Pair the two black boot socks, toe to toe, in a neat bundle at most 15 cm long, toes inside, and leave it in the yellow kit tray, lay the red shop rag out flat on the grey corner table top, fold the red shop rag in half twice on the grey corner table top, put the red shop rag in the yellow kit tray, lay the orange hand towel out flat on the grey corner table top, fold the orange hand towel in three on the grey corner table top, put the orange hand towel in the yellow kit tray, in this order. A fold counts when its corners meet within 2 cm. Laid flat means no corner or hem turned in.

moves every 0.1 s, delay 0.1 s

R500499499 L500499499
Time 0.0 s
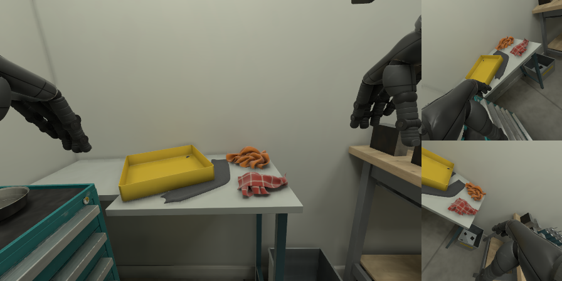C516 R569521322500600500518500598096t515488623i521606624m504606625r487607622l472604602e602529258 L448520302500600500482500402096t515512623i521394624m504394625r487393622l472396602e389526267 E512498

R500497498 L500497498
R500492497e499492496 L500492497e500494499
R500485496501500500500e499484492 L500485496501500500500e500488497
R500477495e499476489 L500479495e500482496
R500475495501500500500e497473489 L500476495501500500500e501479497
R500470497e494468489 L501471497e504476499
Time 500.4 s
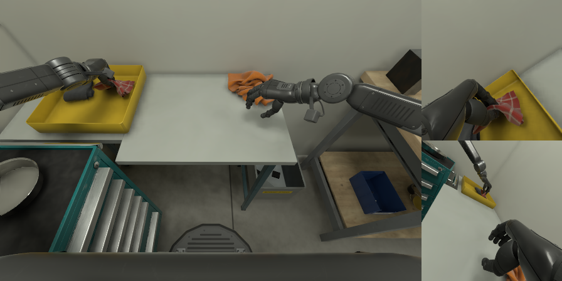C557 R540611352470594517418466547041t515519624i521574625m504575625r488575622l473577610e627563278 L404616392497594534507534406000t515464625i522449626m505451626r488453621l473412610e382553284 E500555

L500517479506500500500
L500516481506500500500
L500514483506500501500
L500512484506501501500
L500508487
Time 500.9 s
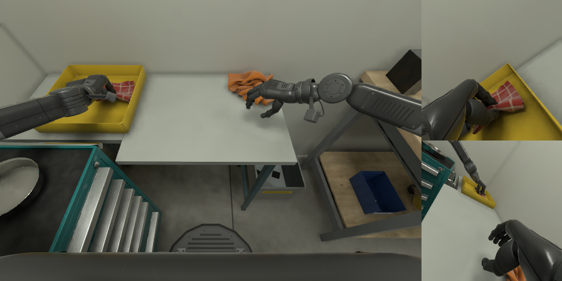C557 R540611352470594517418466547041t515519624i521574625m504575625r488575622l473577610e627564278 L404625383497590544506544411000t515464625i522449626m505451626r488453621l473412610e376564273 E500555

L500506490503500500500
hold
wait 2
L501499499
hold
Lt503471487i497516493m499507496r500497501l499500500
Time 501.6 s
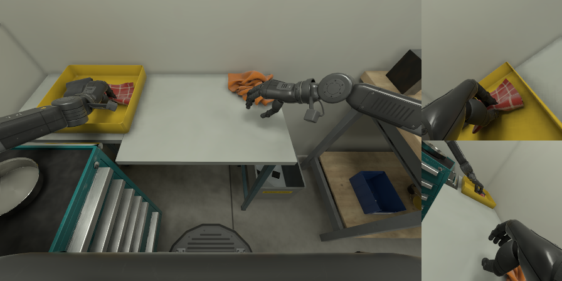C557 R540611352470594517418466547041t515519624i521574625m504575625r488575622l473577610e627564278 L404627381497588546506547412000t515464625i522449626m505451626r488453621l473412610e375566271 E500555

Lt501487495i499499500m498495499r498488502l500505501
L500498499t500507499i499486501m499484500r499482501l501510500
L500497498t500516499i500485499m500480501r498477501l501510500
Lt500520500i499481498m501485499r500488500
L500497498t500512500i500488499m500490499r501496499l500501499
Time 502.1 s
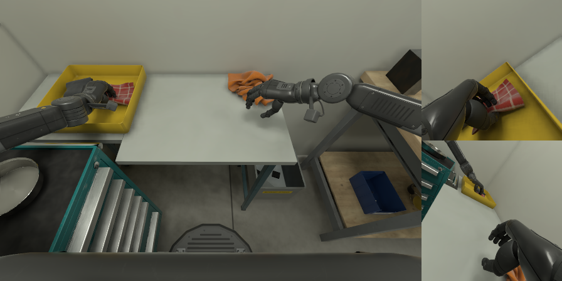C557 R540611352470594517418466547041t515519624i521574625m504575625r488575622l473577610e627564278 L404626381497588546506547412022t515472624i521436626m504434626r486433623l472424610e375566271 E500555

Lt500503500i500494500m500496499r501496499l500500499
L501497499r501496499l500501499
L501497499
hold
L500497498
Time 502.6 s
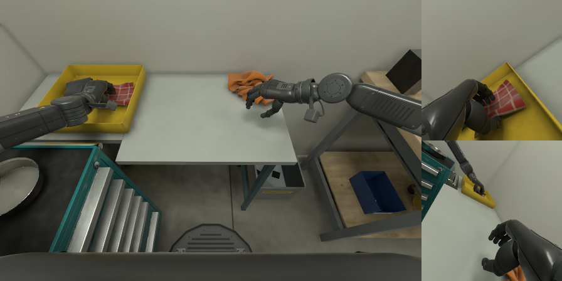C557 R540611352470594517418466547041t515519624i521575625m504575625r488575622l473577610e627564278 L404626381497588546506547412036t515479624i521427625m504428625r488427621l473425609e375566271 E500555

hold
L500498499
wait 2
L501499497
L501498494
L501497489
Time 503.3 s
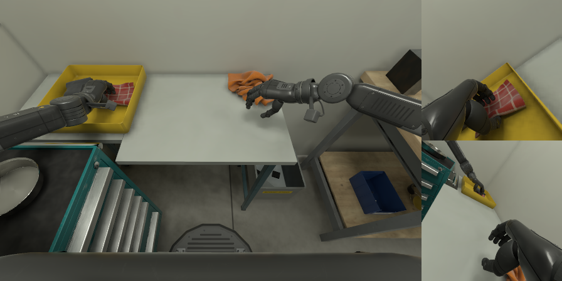C557 R540611352470594517418466547041t515519624i521575625m504575625r488575622l473577610e627564278 L404625381497588546506547412036t515479624i521427625m504428625r488427621l473425609e375565270 E500555

L501496485e495494491
L501495483
L501491484499500500500
L502485487497500500500
L502478492495500500500
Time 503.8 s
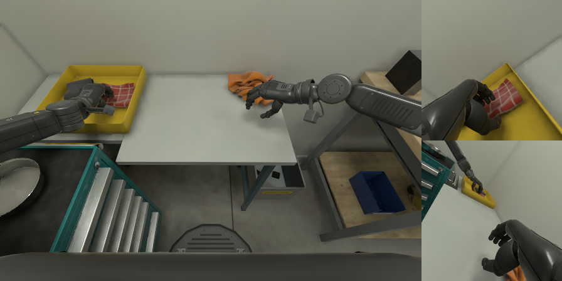C557 R540611353470594517418466547041t515519624i521575625m504575625r488575622l473577610e627564279 L405624375497589546506546412036t515479624i521427625m504428625r488427621l473425609e373564266 E500555

L505474499494500499500
L507473507493500499500
L511475516492501499500
L512478522492501500500
L511483520493500500500
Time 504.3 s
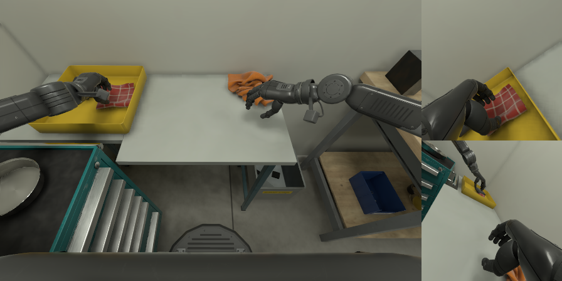C557 R540611353470594517418466547041t515519624i521575625m504575625r488575622l473577610e627564279 L407614375498593537507537408036t515479624i521427625m504428625r488427621l473425609e373557268 E500555

L508488514495500500500
L504493506
hold
hold
L501499499
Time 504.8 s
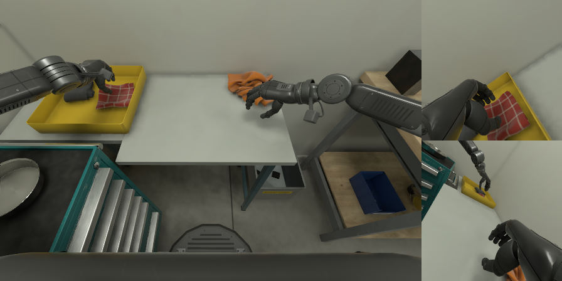C557 R540611352470594517418466547041t515519624i521575625m504575625r488575622l473577610e627564278 L410609381498595530506530405036t515479624i521427625m504428625r488427621l473425609e376554275 E500555

hold
L501500502500498500500t500495500i500505500m500504500r500505500l500505500
L500500505499496500500e504497507
L499502512497492499500i500505500m500504500l500505500e510497516
L498504520495489499500t500496500i500505500m500504500r500504500l500504500e516498524
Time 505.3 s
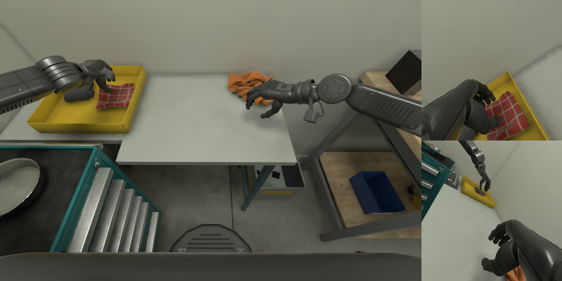C557 R540611352470594517418466547041t515519624i521575625m504575625r488575622l473577610e627564279 L410609382498595530509530405029t515475624i521431625m504431625r488431621l472429609e377554276 E500555

L498506526494485498500m500504500e522500530
L497508529493483498500t500495499i500503499m500501500e528501535
L497507529493482498500t500499500i500501500m500501500r500501500
L497507528493483499500t500495499i500503499m500501500
L498506523495485499500t501488497i500507498m500504499
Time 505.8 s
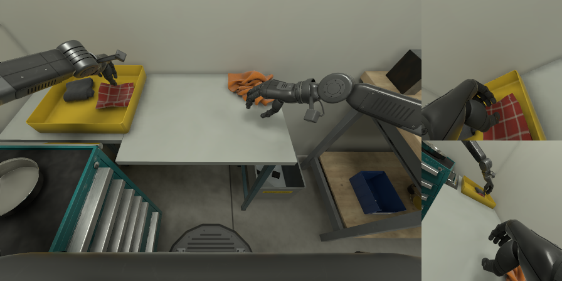C557 R540611352470594517418466547041t515519624i521575625m504575625r488575622l473577610e627564278 L409613394495598519532520407020t515470624i521436625m504434625r488435621l472433609e387554290 E500555

L499503517496489499500t500499500i500501500m500501500
L499501510498493500500t500504501i500497501
hold
hold
hold
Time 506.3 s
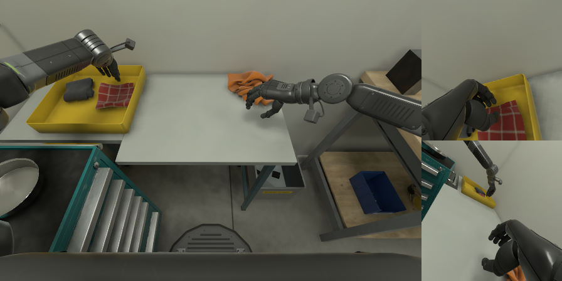C557 R540611352470594517418466547041t515519624i521575625m504575625r488575622l473577610e627563278 L408615401494599512547513413017t515469624i521437625m504436625r488435621l472433609e398555299 E500555

hold
L501500497499504500500
L502502495497508499500
L503505493494514499500
L504507491493518498500
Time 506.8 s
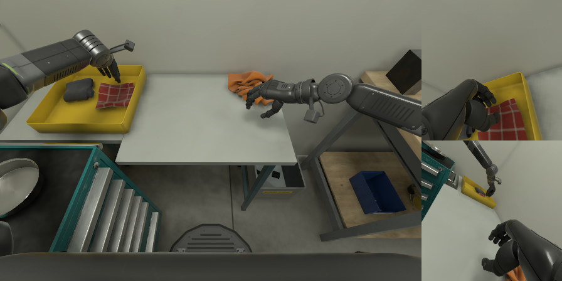C557 R540611352470594517418466547041t515519624i521575625m504575625r488575622l473577610e627564278 L408616400495599510541511409019t515470624i521436625m504436625r488435621l472433609e397555299 E500555

L504507490492520498500
L505507490492520498500
L505507490492520498500
L505507490492520498500
L504509491493518498500
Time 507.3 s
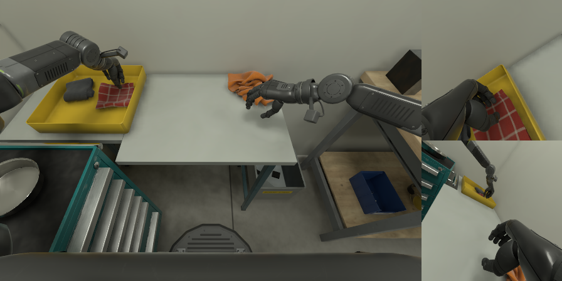C557 R540611352470594517418466547041t515519624i521574625m504575625r488575622l473577610e627564278 L411620396499600498510498401019t515470624i521436625m504436625r488435621l472433609e395557297 E500555

L504510494495514499500
L504512498497509499500e507505504
L504514501
L504512505
L504508507
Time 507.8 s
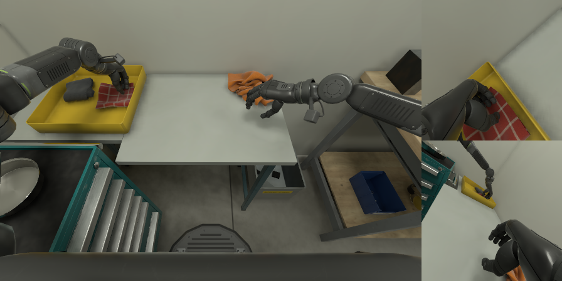C557 R540611352470594517418466547041t515519624i521575625m504575625r488575622l473577610e627564278 L413626394500600491493491401019t515470624i521436625m504436625r488435621l472433609e397560298 E500555

L504503509
L504501510
L505499511
L505499511
L505499509
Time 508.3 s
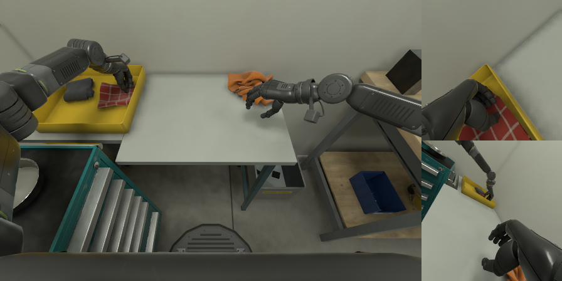C557 R540611352470594517418466547041t515519624i521575625m504575625r488575622l473577610e627564278 L415628399500600491493491401019t515470624i521436625m504436625r488435621l472433609e404563303 E500555

L503499506
L502499503
L500499501
L500498500
L500497499i500499500
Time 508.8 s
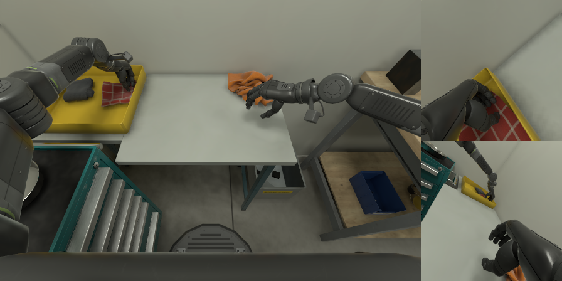C557 R540611352470594517418466547041t515519624i521575625m504575625r488575622l473577610e627564278 L416628402500600491493491401019t515470624i521436625m504436625r488435621l472433609e409563305 E500555

L500492499
L499487498500499501500
L496483497502495501500
L493483495505490501500
L490485493507485500500
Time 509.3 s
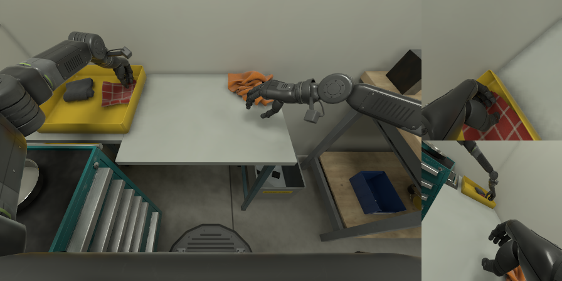C557 R540611352470594517418466547041t515519624i521575625m504575625r488575622l473577610e627563278 L415623402499600492497492400019t515470624i521435625m504436625r488435621l472433609e407561305 E500555

L488486493508482501500
L487488492509481501500e481486489
L488488493509481501500
L490490493508483501500
L493492495506487500500
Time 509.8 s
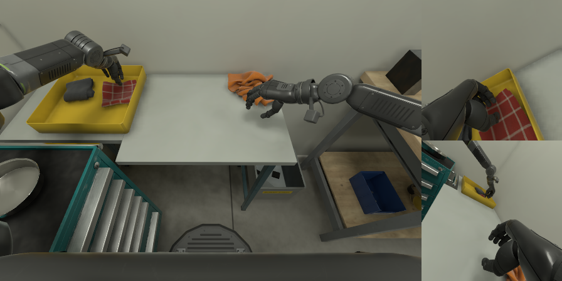C557 R540611352470594517418466547041t515519624i521575625m504575625r488575622l473577610e627564278 L409618399498600506526506404019t515470624i521435625m504436625r488435621l472433609e396555298 E500555

L496495497503493500500
hold
hold
hold
L503500501498503501500
L507501503497507503500
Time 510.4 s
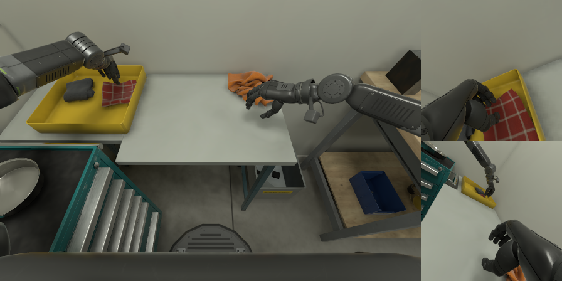C557 R540611352470594517418466547041t515519624i521575625m504575625r488575622l473577610e627564278 L408616399497599510534510406019t515470624i521435625m504436625r488435621l472433609e394554297 E500555

L512503505494513505500
L515505507493516506500
L517506508492518507500
L518507509492517507500
L515508508494514505500
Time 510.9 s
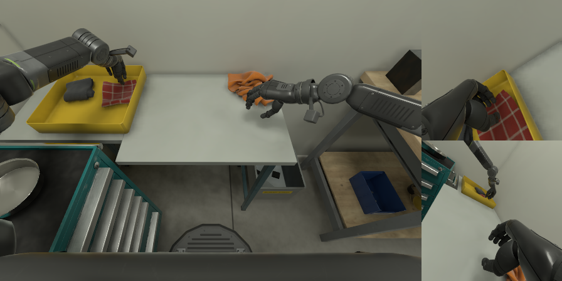C557 R540611352470594517418466547041t515519624i521575625m504575625r488575622l473577610e627564278 L413619401490600501514503401019t515470624i521435625m504436625r488435621l472433609e401555302 E500555

L511511507496509504500
L507513506498504502500
L506513506
L504512505
L503510504
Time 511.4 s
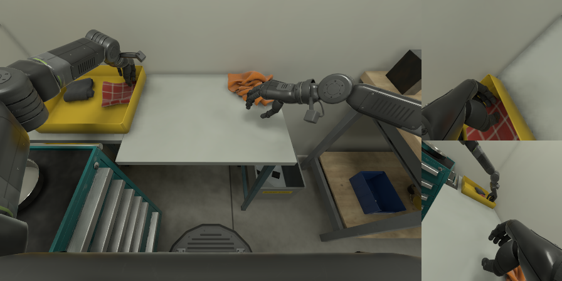C557 R540611352470594517418466547041t515519624i521575625m504575625r488575622l473577610e627564278 L418625405485599496500496400019t515470624i521435625m504436625r488435621l472433609e411560307 E500555

L502508502
L501506501
L501503501
hold
hold
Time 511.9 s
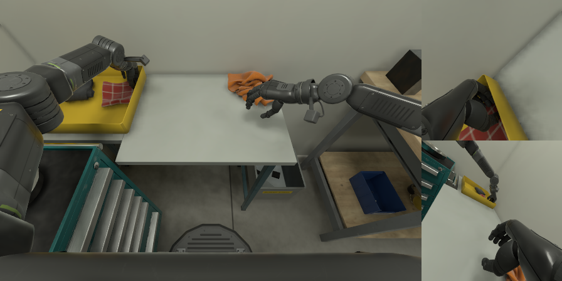C557 R540611352470594517418466547041t515519624i521575625m504575625r488575622l473577610e627564278 L419629407485599496501496400019t515470624i521436625m504436625r488435621l472433609e415563308 E500555

hold
L500500499
hold
Lm500499501
L500498499
L500495499t500501501
L499490498i500500501
L497485498501499500500
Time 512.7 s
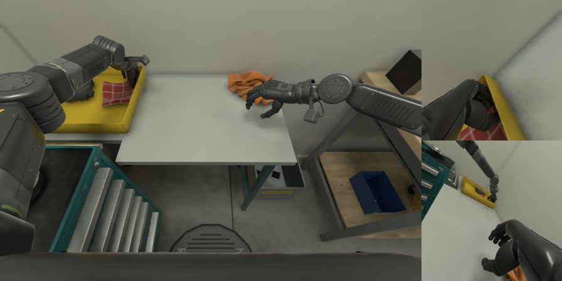C557 R540611352470594517418466547041t515519624i521574625m504575625r488575622l473577610e627564278 L419628407485599496501496400020t515470624i521436625m504436626r488435621l472433609e415563309 E500555

L494481497502496499500
L490482495504490498500t500499499i500500499e485485494
L486485493506485496500
L482486492508482496500
L481487491509481495500
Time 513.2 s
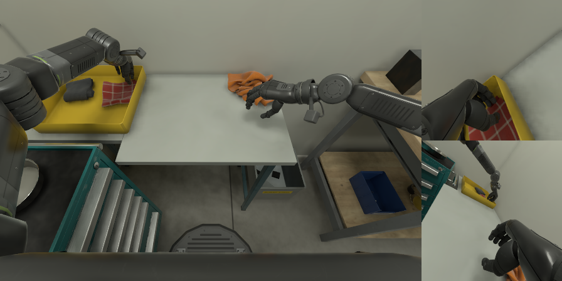C557 R540611352470594517418466547041t515519624i521575625m504575625r488575622l473577610e627564278 L416621406487599499511501401020t515470624i521436625m504435626r488435621l472433609e409557306 E500555

L482487491509481495500
L483488492508481495500m500500499
L486489493507484496500
L489492494505488497500
L494495496503493499500
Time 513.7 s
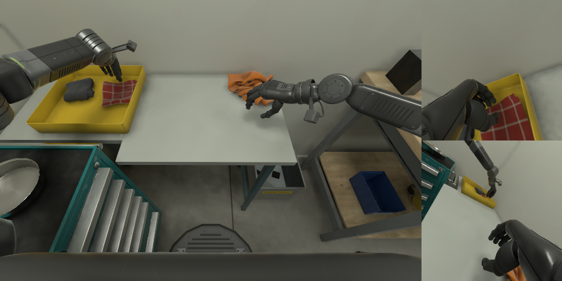C557 R540611352470594517418466547041t515519624i521574625m504575625r488575622l473577610e627564278 L408616403493599510541512410020t515470624i521435625m504435625r488435621l472433609e400554301 E500555

hold
hold
hold
L500499499 B504500500
B514500500
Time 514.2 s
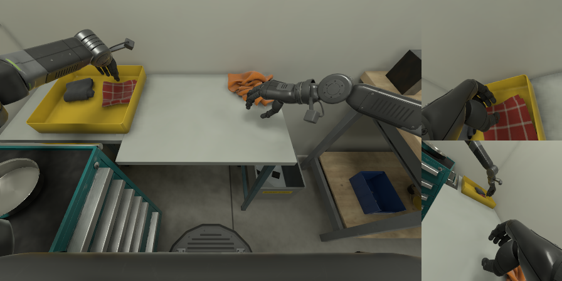C557 R540611352470594517418466547041t515519624i521574625m504575625r488575622l473577610e627564278 L407615402493599512547514413020t515470624i521435625m504435625r488435621l472433609e399553300 E500555

B525499500
B528499500
B522499500
hold
hold
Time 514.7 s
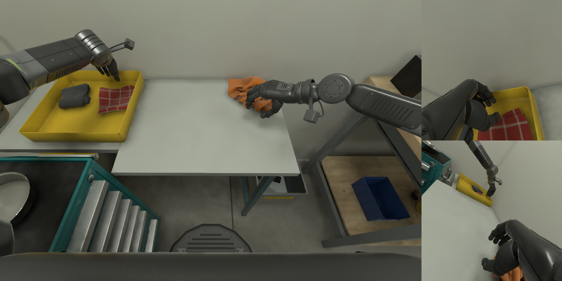C557 R540612352470594516418466547041t515519624i521575625m504575625r488575622l473577610e627564277 L407616402493599512546513412020t515470624i521435625m504435625r488435621l472433609e399553299 E500555

hold
hold
hold
hold
hold
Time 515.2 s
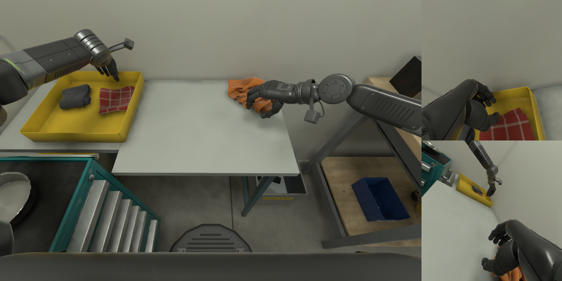C557 R540611353470594517418466547041t515519624i521574625m504575625r488575622l473577610e627564279 L406615403493599513546514413020t515470624i521435625m504435625r488435621l472433609e399553302 E500555

hold
hold
hold
hold
L503502499498501500500t500503500i500497500m500497500r500497500l500497500
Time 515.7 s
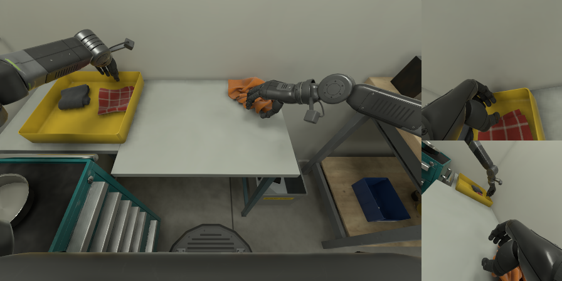C557 R540611352470594517418466547041t515519624i521574625m504575625r488575622l473577610e627564278 L406615402493599512546514413020t515470624i521435625m504435625r488435621l472433609e399553300 E500555

L506504498496502500500t500509500i500492500m500492500r500492500l500492500
L511508496493503500500
L514511494491504500500
L518514494490505500500
L517514494490506500500
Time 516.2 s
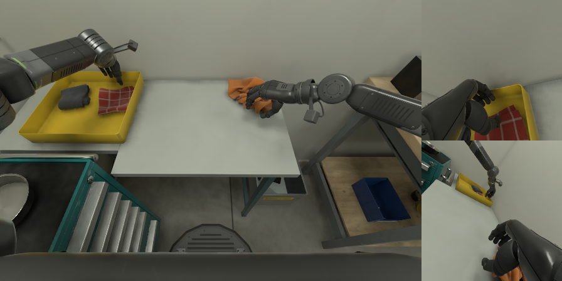C557 R540611352470594517418466547041t515519624i521575625m504575625r488575622l473577610e627564278 L410618401494600505543507410036t515478624i521428625m504428625r488427621l472425609e401554302 E500555

L514511495491505500500
L509507496494503500500
L505503498497501500500
hold
L500499499
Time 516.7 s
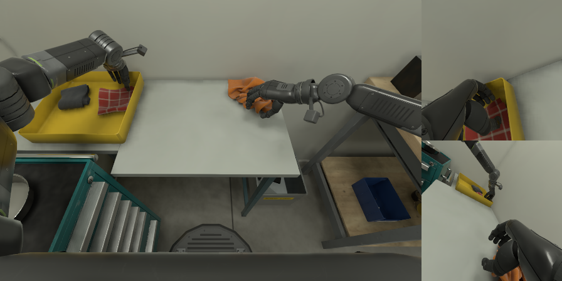C557 R540611352470594517418466547041t515519624i521575625m504575625r488575622l473577610e627564278 L416623399494600493537495407037t515479624i521427625m504427625r488427621l472425609e406556305 E500555

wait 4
L499499499
hold
hold
hold
L500501499
L500504499
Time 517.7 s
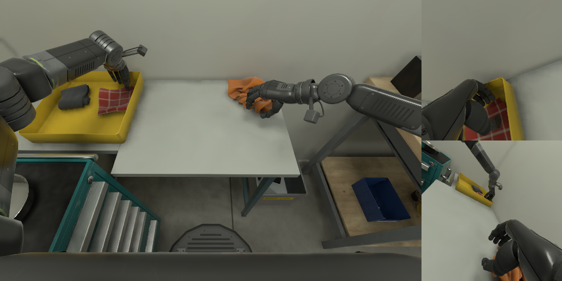C557 R540611352470594517418466547041t515519624i521574625m504575625r488575622l473577610e627564278 L416624399494600492537495407037t515479624i521427625m504427625r488427621l472425609e406557305 E500555

L500508499
L500509499
L500509499
L500507499
hold
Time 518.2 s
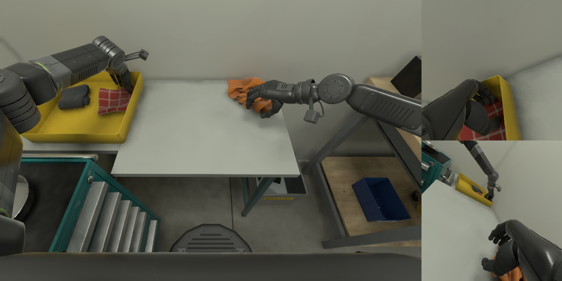C557 R540611352470594517418466547041t515519624i521574625m504575625r488575622l473577610e627564278 L416628399494600492537495407037t515479624i521427625m504427625r488427621l472425609e407559305 E500555

hold
Lt500497500i500501500r500505500l500504500
Lt500493499i500503500m500501500l500505500
Lt501490499i500504500m500502500
Lt500493499r500502500
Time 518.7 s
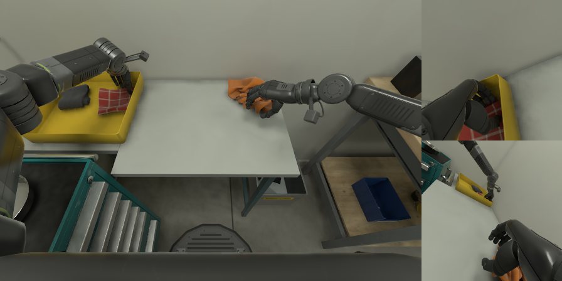C557 R540611352470594517418466547041t515519624i521574625m504575625r488575622l473577610e627564278 L416628399494600492537495407031t515475624i521429625m504428625r488431621l472429609e408559305 E500555

Lt500497500m500502500r500502500l500502500
L499499499500501500500t500497500i500503500m500503500r500503500l500503500
L498499500499504500500t501488497i500508498m500506499r500503500
L497499502499507500500t502478492i500513496m500508498r500503500l500503500
L498499503499508499500t499503502i500502501m500503501
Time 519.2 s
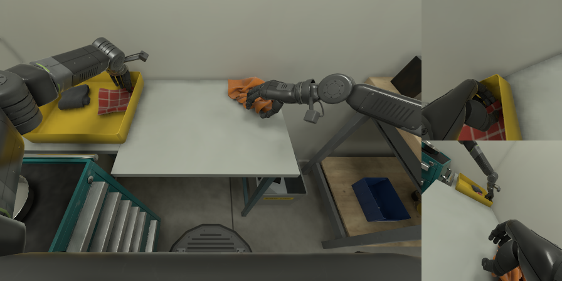C557 R540611352470594517418466547041t515519624i521575625m504575625r488575622l473577610e627564278 L415628399493599492535495406013t516463622i521437624m504434624r488435621l472433609e407559305 E500555

L498499503499509499500t499507503i500497502m500499501r500502500l500503500
L498499503499509499500t500499500i500502500m500501500r500503500l500503500
L497499502499508500500t502482493i500510497m500506498r500504500l501504500
Lt499506502i500499501m500501501r500499500l501498500
L499499500500502500500t499514504m500499501
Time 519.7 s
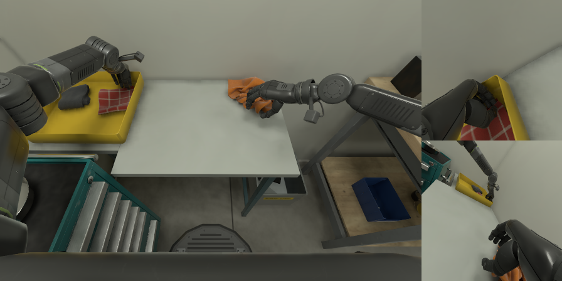C557 R540611352470594517418466547041t515519624i521574625m504575625r488575622l473577610e627564278 L414629401493599491521493403000t516455620i521442623m504439624r488439621l472437609e408561306 E500555

Lt499517505i500494502l500497500
Lt500507502
L500499499t500501500i500496500
Li500497500
Li500497501
